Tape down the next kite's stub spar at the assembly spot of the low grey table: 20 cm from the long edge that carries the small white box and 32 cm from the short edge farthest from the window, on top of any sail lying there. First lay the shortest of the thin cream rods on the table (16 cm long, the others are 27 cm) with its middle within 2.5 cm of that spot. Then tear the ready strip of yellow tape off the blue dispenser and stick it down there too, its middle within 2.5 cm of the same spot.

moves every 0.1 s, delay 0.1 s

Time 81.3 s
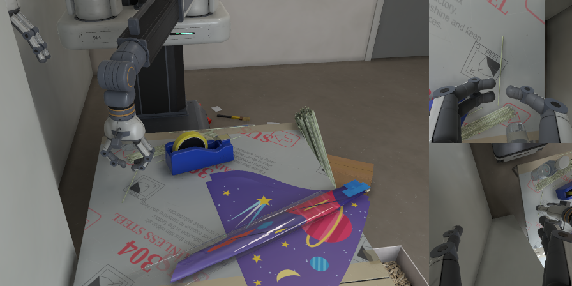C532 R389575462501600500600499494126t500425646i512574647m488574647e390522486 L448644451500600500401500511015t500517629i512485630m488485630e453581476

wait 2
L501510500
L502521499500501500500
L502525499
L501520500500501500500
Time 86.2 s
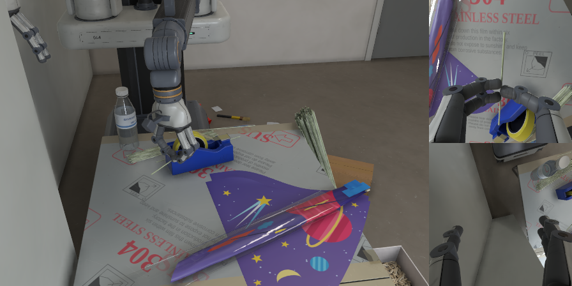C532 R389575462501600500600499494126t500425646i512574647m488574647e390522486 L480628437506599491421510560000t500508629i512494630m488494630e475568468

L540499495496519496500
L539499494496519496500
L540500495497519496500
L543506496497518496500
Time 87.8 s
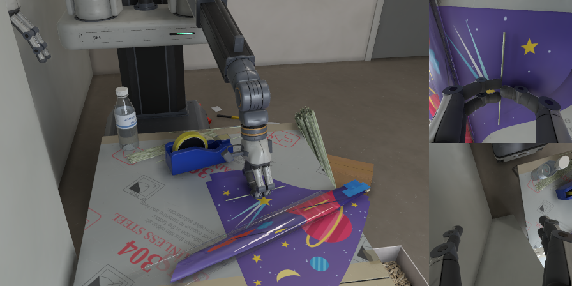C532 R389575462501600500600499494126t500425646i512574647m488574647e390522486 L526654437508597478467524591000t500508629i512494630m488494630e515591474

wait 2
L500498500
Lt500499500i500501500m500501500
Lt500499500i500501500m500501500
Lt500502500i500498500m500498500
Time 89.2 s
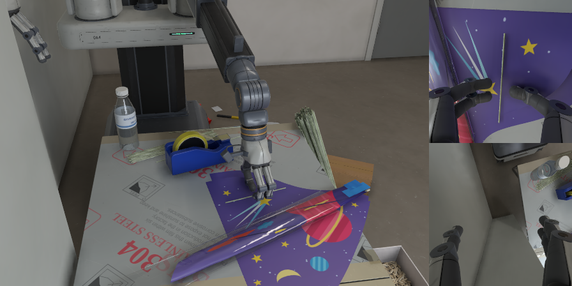C532 R389575462501600500600499494126t500425646i512574647m488574647e390522486 L526654437508597478468523592026t500522629i512479630m488479630e515591474

hold
L500498501
L500497501
L500494501
L500491500
L499486502500499500500
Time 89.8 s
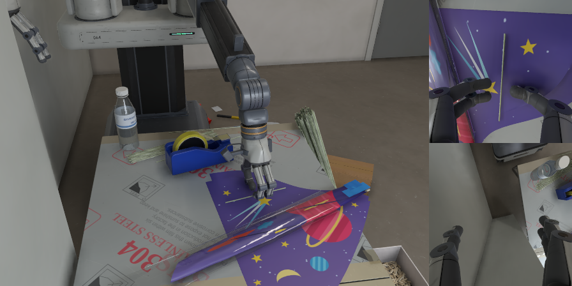C532 R389575462501600500600499494126t500425646i512574647m488574647e390522486 L526653437508597478468523592027t500523630i512479630m488479630e515590474

L496480507501497499500
L492472512502496499500
L489463517503494499500
L487459522504492499500
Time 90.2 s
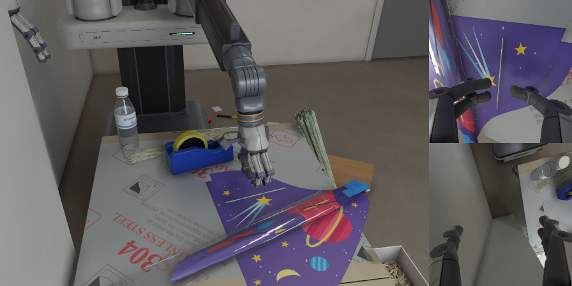C532 R389575462501600500600499494126t500425646i512574647m488574647e390522486 L524645440509597480464522591027t500523630i512479630m488479630e513584476

L483460528506489499500
L480469533507487498500
L478480537508485498500
L477490539508484497500
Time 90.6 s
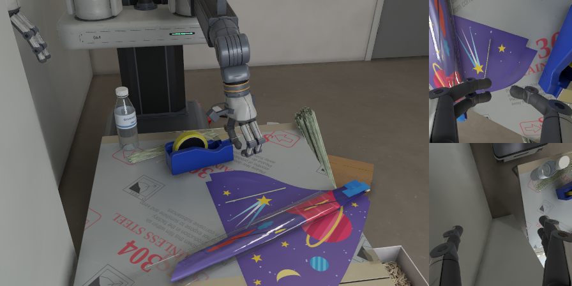C532 R389575462501600500600499494126t500425646i512574647m488574647e390522486 L517631452514598489450517585027t500523630i512479630m488479630e505571482

L476496539508484497500
L476498539508485498500
L477499539507487498500
L479500534505491499500
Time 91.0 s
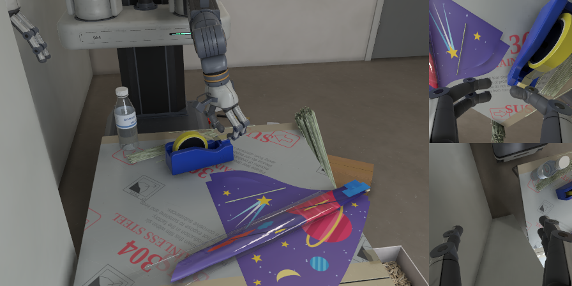C532 R389575462501600500600499494126t500425646i512574647m488574647e390522486 L508629468518598503434510574027t500523630i512479630m488479630e495569490

L484500526503494499500
L491499515502497500500
L496499507
hold
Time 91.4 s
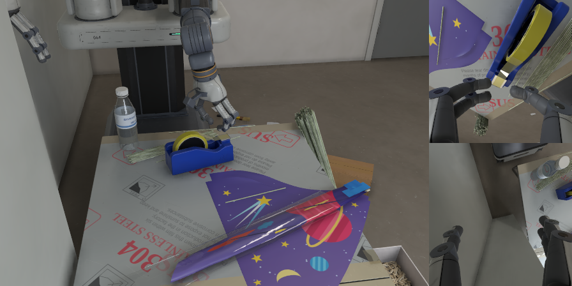C532 R389575462501600500600499494126t500425646i512574647m488574647e390522486 L502630477519598508428509569027t500523630i512479630m488479630e489569497

hold
hold
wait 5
L501508501
L502517502
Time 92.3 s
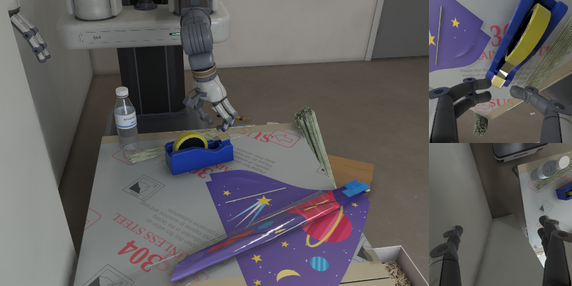C532 R389575462501600500600499494126t500425646i512574647m488574647e390522486 L502630477519598508428508569027t500523630i512479630m488479630e489569497

L502520502
L501516502
L500513501
L500510501
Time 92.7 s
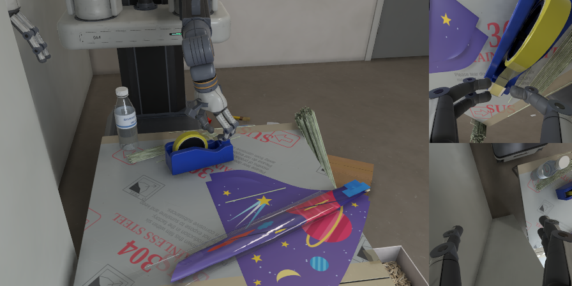C532 R389575462501600500600499494126t500425646i512574647m488574647e390522486 L503638477519598508428508569027t500523630i512479630m488479630e489575497

L500506500
hold
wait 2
Lt500494500i500504501m500504501
hold
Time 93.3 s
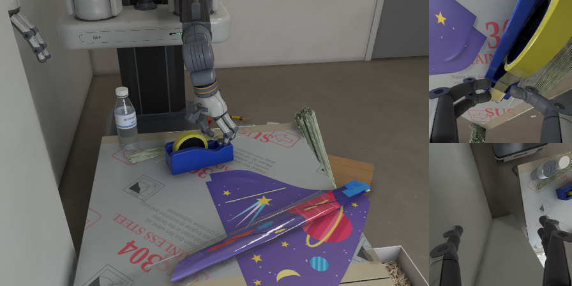C532 R389575462501600500600499494126t500425646i512574647m488574647e390522486 L503640477519598508428508569027t500523630i512479630m488479630e489578497

Li500505500m500505500
Lt500497500i500505500m500505500
Lt500501500i500505500m500506500
Lt500503500i500505500m500505500
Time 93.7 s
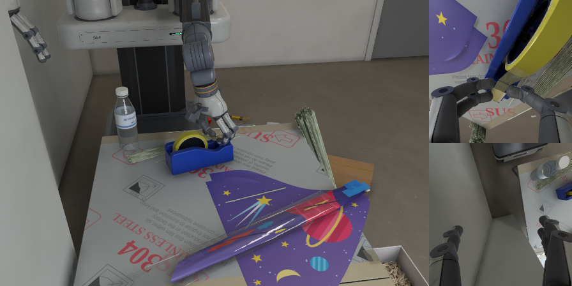C532 R389575462501600500600499494126t500425646i512574647m488574647e390522486 L503640477519598508428508569017t500517630i512484631m488483631e489578497

Li500505500m500505500
Li500503500m500505500
Li500499500m500505501
Lm500505501
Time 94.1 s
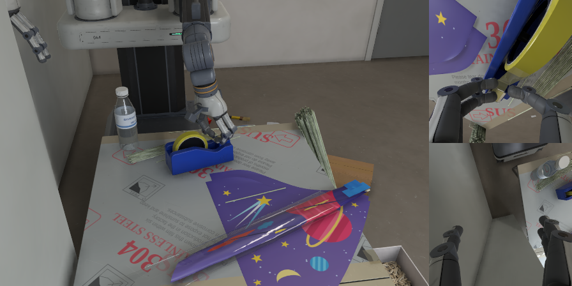C532 R389575462501600500600499494126t500425646i512574647m488574647e390522486 L503640477519598508428508569014t500520630i512488631m488489630e489578497

Lm500505501
Lt500497499i500501499m500499500
Lt500495498i500503499m500500499
Lt500493498i500504499m500501499
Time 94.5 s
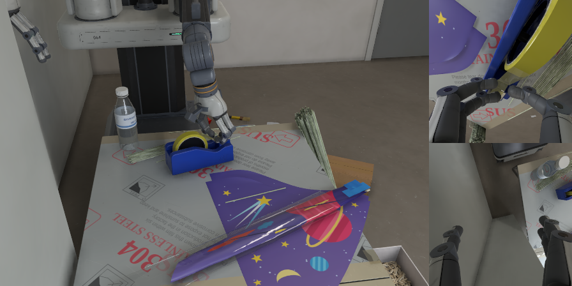C532 R389575462501600500600499494126t500425646i512574647m488574647e390522486 L503640477519598508428508569011t500520630i512488631m488494630e489578497

L500499501
Li500505498
Lm500501500
hold
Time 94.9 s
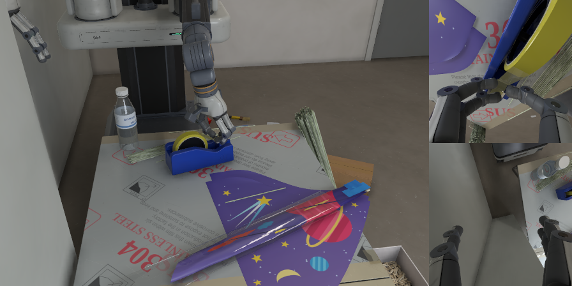C532 R389575462501600500600499494126t500425646i512574647m488574647e390522486 L503640477519598508428508569008t500517629i512488631m488495629e489578497

L500489501
L500472500
L500466500
L500479501t500496498i500505498m500501500
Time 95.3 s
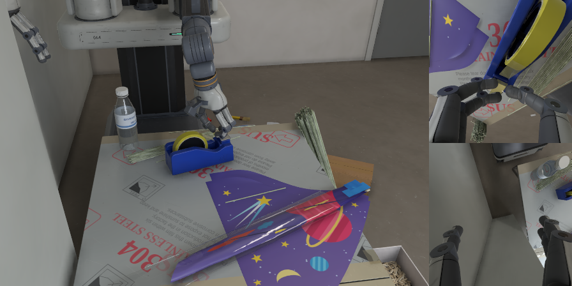C532 R389575462501600500600499494126t500425646i512574647m488574647e390522486 L503634477519598508428508569007t500516629i512488631m488495629e489574497

hold
hold
Lt500495498i500506498m500501500
hold
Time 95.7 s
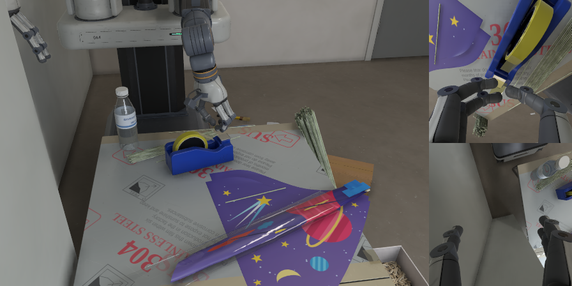C532 R389575462501600500600499494126t500425646i512574647m488574647e390522486 L503631477519598508428508569007t500516629i512488632m488496629e489570498

Li500507497
Lm500501500
L500499500
hold
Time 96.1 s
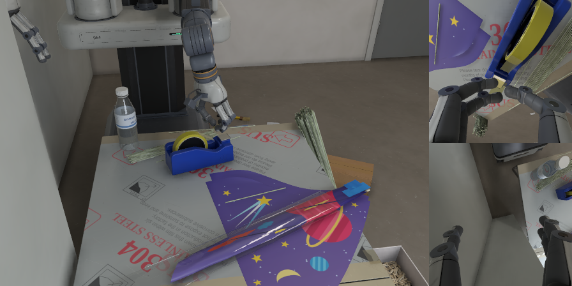C532 R389575462501600500600499494126t500425646i512574647m488574647e390522486 L503631477519598508428508569005t500515629i512488632m488497629e489570498

hold
hold
L506500499498495501500
L513502496496488502500
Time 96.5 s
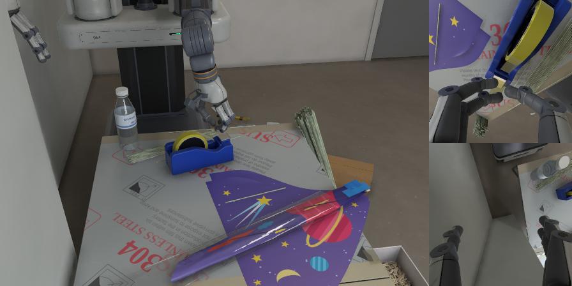C532 R389575462501600500600499494126t500425646i512574647m488574647e390522486 L503631477519598508428508569005t500515629i512488632m488497629e489570497

L521505493493480503500
L524506490492475503500
L525506488491472504500t500496498
L522505486491472504500
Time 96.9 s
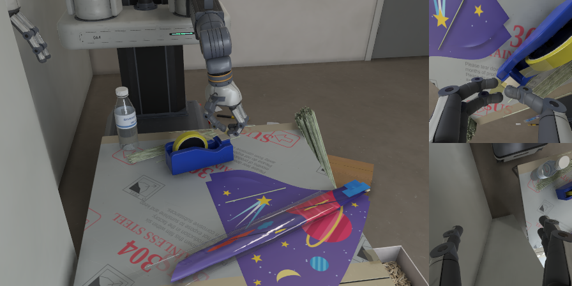C532 R389575462501600500600499494126t500425646i512574647m488574647e390522486 L511633474513599504411510545005t500515629i512488632m488497629e497571497

L518503485491471504500
L514502483491471504500
L513502483490471504500
L512502483490472504500
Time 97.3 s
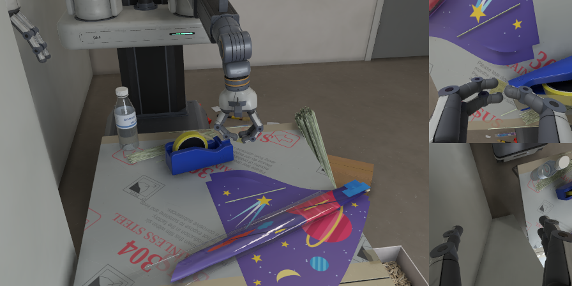C532 R389575462501600500600499494126t500425646i512574647m488574647e390522486 L518635467508600496400508505005t500515630i512488632m488497629e507573494

L512501483490471504500
L511501482491471504500
L511502481491471504500
L510504480491472504500
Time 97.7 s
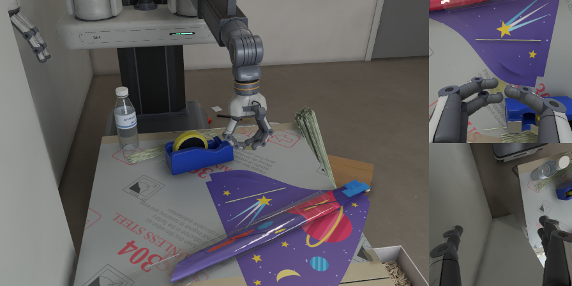C532 R389575462501600500600499494126t500425646i512574647m488574647e390522486 L522637459506599486406501465005t500515630i512488632m488497629e512574493

L505511474491475503500
L499517469492478502500
L496517472495484502500
L496512480497490501500
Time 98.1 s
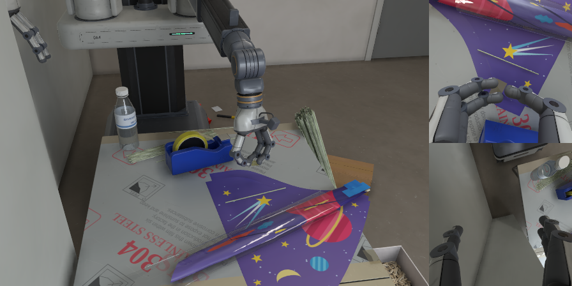C532 R389575462501600500600499494126t500425646i512574647m488574647e390522486 L524642448508597477423492436005t500515630i512488632m488497629e513579487

L497506490498496501500
hold
hold
hold
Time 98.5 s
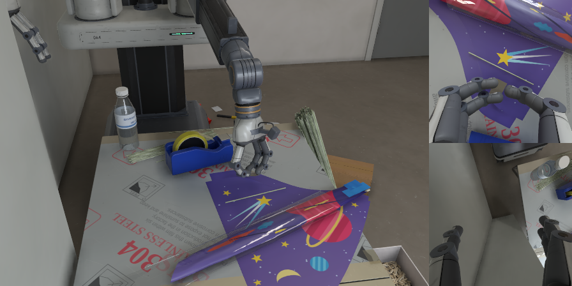C532 R389575462501600500600499494126t500425646i512574647m488574647e390522486 L523645444508597476427489432005t500515630i512488632m488497629e512583483

hold
L502506494
L504513487
L505517486
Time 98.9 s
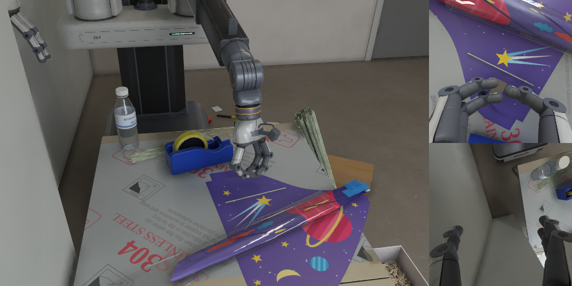C532 R389575462501600500600499494126t500425646i512574647m488574647e390522486 L523646442508597476427489432005t500515630i512488632m488497629e512583482

L504514491
L502512496
L500510499
L499506501
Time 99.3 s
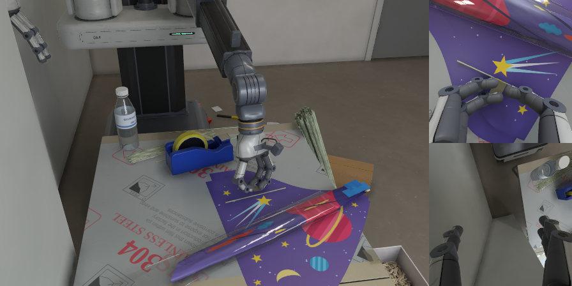C532 R389575462501600500600499494126t500425646i512574647m488574647e390522486 L525653439508597476427489432005t500515630i512488632m488497629e514589478

hold
hold
L500498500
hold
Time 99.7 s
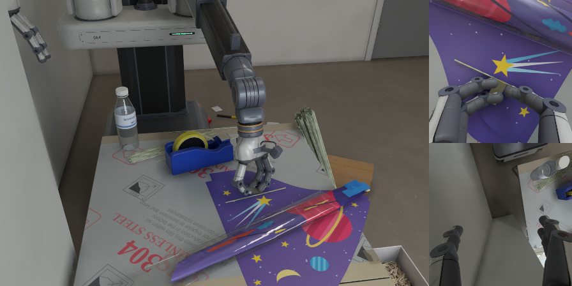C532 R389575462501600500600499494126t500425646i512574647m488574647e390522486 L524654439508597476427489432005t500515630i512488632m488497629e513591478

hold
L499498500
L499499499t500498498i500504497m500497500
L499500499t500501499i500499498m500491501
L499502500t500503500i500495498m500487501
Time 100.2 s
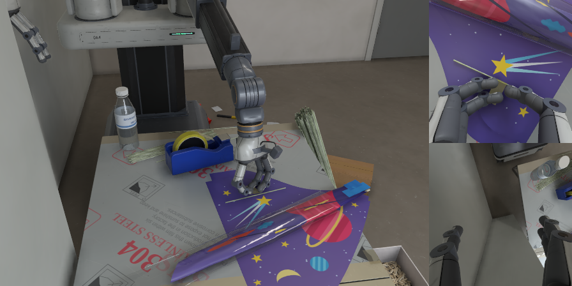C532 R389575462501600500600499494126t500425646i512574647m488574647e390522486 L524654438508597476427489432005t500515629i512488632m488497629e513591477

L499503501t500504500i500494499m500489501
L500504501t500503501m500493501
Lm500494502
Lm500494503
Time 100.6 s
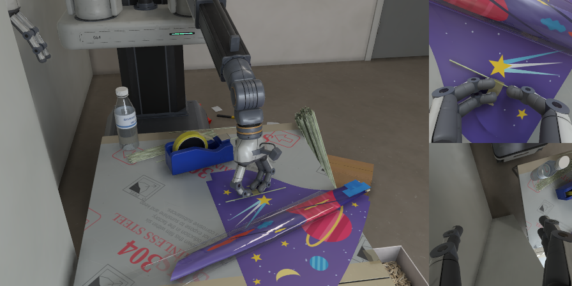C532 R389575462501600500600499494126t500425646i512574647m488574647e390522486 L524655438508597475427489433015t500518629i512484630m488487628e513592477

Lm500493504
Li500499501m500492505
Lm500492506
Lm500491506
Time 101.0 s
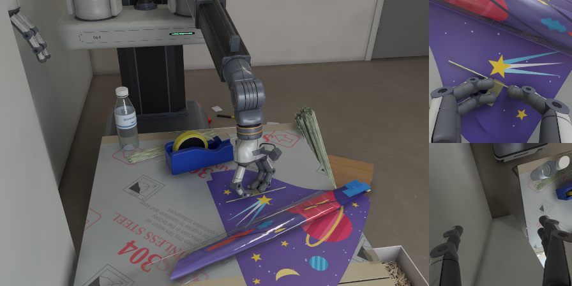C532 R389575462501600500600499494126t500425646i512574647m488574647e390522486 L524655438508597476427489432017t500519630i512483630m488486628e513592477

Lm500491506
Lm500490506
hold
Lm500490506
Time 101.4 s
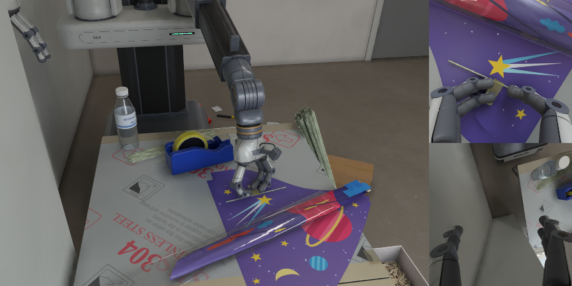C532 R389575462501600500600499494126t500425646i512574647m488574647e390522486 L524655438508597476427489432018t500519630i512482631m488485629e513592477

Lm500490506
Li500501500
Lm500489507
hold
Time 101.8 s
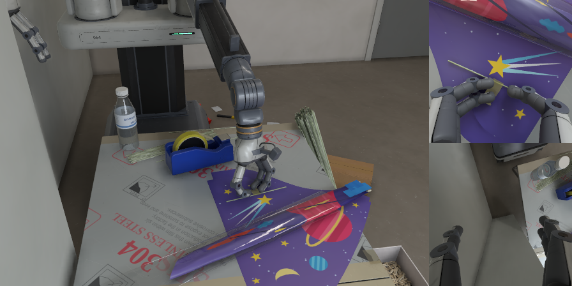C532 R389575462501600500600499494126t500425646i512574647m488574647e390522486 L524655438508597476427490432018t500519630i512482631m488484629e513591477

L501503501m500489507
L501500501
L501498502m500489506
L501498502
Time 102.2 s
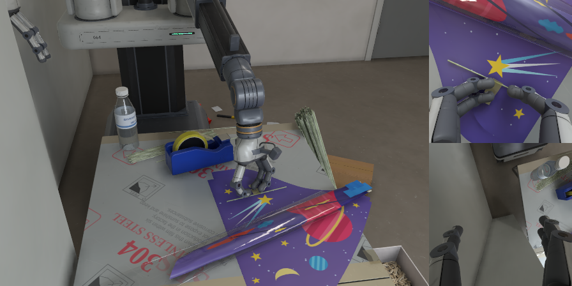C532 R389575462501600500600499494126t500425646i512574647m488574647e390522486 L524654438508597476427490432019t500519630i512483631m488483631e513591477

L502499502
Lm500494503
L502500502
L502500502m500496502
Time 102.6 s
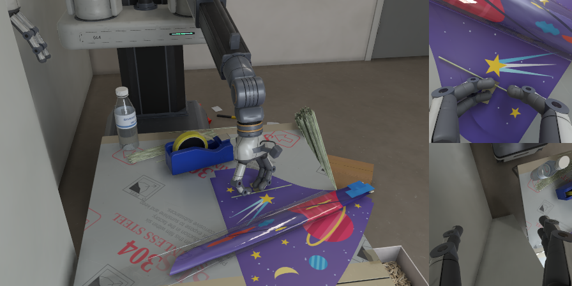C532 R389575462501600500600499494126t500425646i512574647m488574647e390522486 L524653438508597476427489432020t500519630i512483631m488479633e513590477

L503500503m500497501
Lm500498501
L502500502m500499501
L502500502m500499500
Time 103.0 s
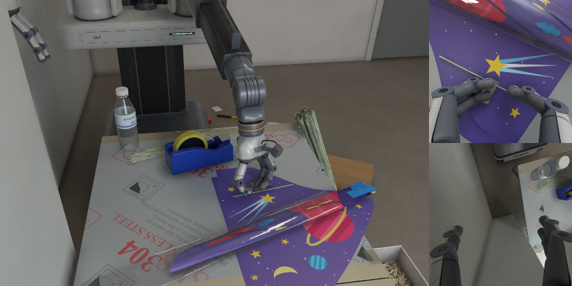C532 R389575462501600500600499494126t500425646i512574647m488574647e390522486 L525654439508597476427489432020t500519630i512483631m488479633e514590478

L502499503m500500499
L502498503
L502497502m500501500
Lm500501500
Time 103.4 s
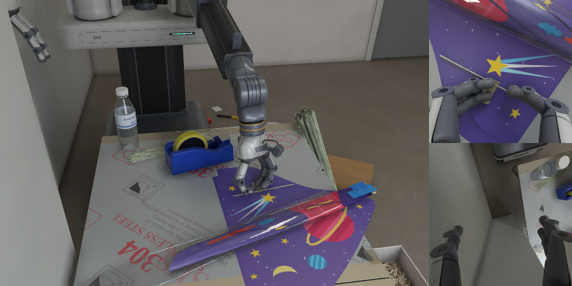C532 R389575462501600500600499494126t500425646i512574647m488574647e390522486 L525654440508597476427489432020t500519630i512483631m488480632e514591479

Lm500502500
Lm500502499
Lm500502499
Lm500502499
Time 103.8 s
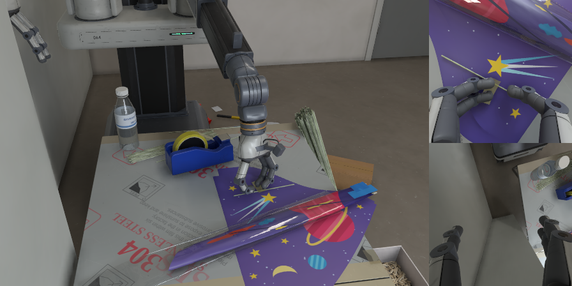C532 R389575462501600500600499494126t500425646i512574647m488574647e390522486 L526653440508597476427489432019t500519630i512483631m488482632e515590479

hold
Lm500501499
Lm500501499
hold
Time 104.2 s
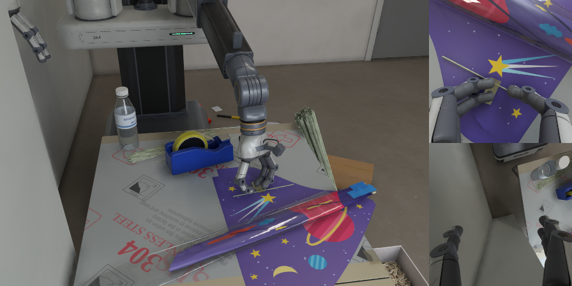C532 R389575462501600500600499494126t500425646i512574647m488574647e390522486 L526653440508597476427489432018t500519630i512483631m488483631e515590479

hold
hold
hold
hold
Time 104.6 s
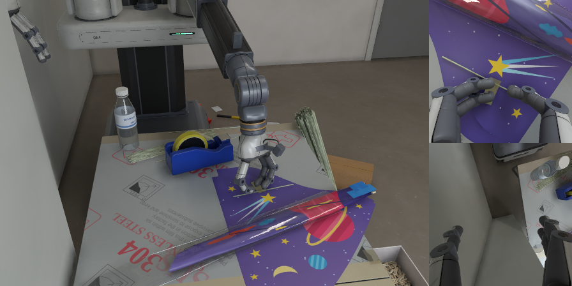C532 R389575462501600500600499494126t500425646i512574647m488574647e390522486 L526653440508597476427489432018t500519630i512483631m488484630e515590479

Lm500499501
hold
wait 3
L499499500
L498499499
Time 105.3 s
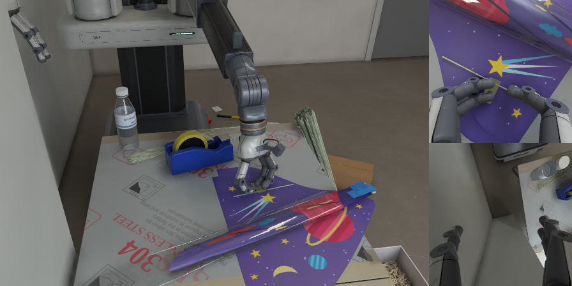C532 R389575462501600500600499494126t500425646i512574647m488574647e390522486 L526653440508597476427489432018t500519630i512483631m488483631e515590479

L497499499
L497498498
L497498498
L497498498
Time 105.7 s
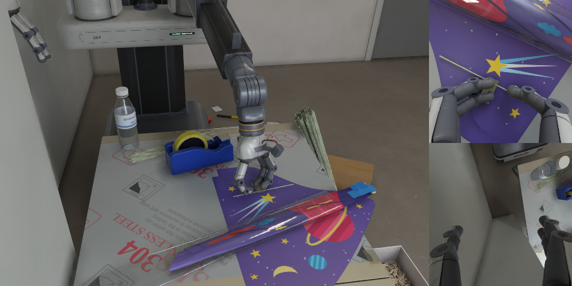C532 R389575462501600500600499494126t500425646i512574647m488574647e390522486 L525654439508597476427489432018t500519630i512483631m488483631e514590478

hold
hold
hold
L494497503498500499500
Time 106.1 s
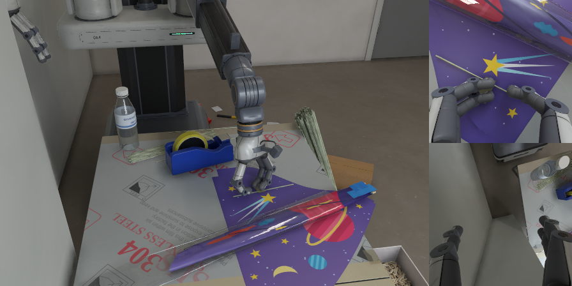C532 R389575462501600500600499494126t500425646i512574647m488574647e390522486 L524653439508597476427489432018t500519630i512483631m488483631e513590478

L489495505496500498500
L485496506496500498500
L487499504497500499500
L492504502
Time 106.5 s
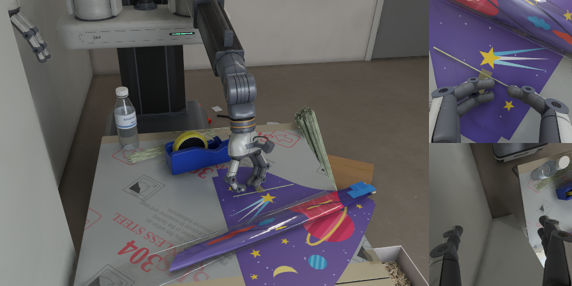C532 R389575462501600500600499494126t500425646i512574647m488574647e390522486 L520653440510595472427488433018t500519630i512483631m488483631e509590481

L497505501
L499504500
L498501500
L498501499
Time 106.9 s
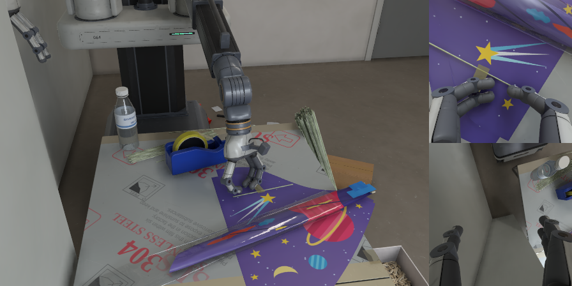C532 R389575462501600500600499494126t500425646i512574647m488574647e390522486 L518654440510595471427487433018t500519630i512483631m488484630e507592482

L497500498m500499501
L497500497
L496500497
L496500497
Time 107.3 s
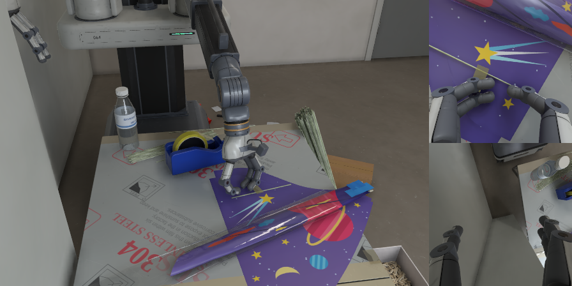C532 R389575462501600500600499494126t500425646i512574647m488574647e390522486 L517654439510595471427488433018t500519630i512483631m488484630e506592481

L496500497
L496500497m500498502
L496500498
L497500499
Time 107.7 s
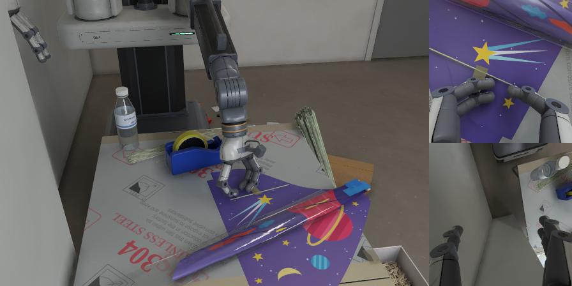C532 R389575462501600500600499494126t500425646i512574647m488574647e390522486 L516654438510595471427488433018t500519630i512483631m488484630e505592480

L498500499
Lm500498502
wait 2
L499498500m500498502
L499496500
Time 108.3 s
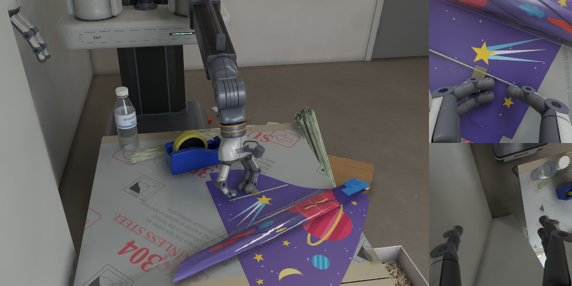C532 R389575462501600500600499494126t500425646i512574647m488574647e390522486 L515654437510595471427488433018t500519630i512483631m488483630e504592479

L500493501
L501491501
L504492501499497500500m500501499
L506496500499493499500
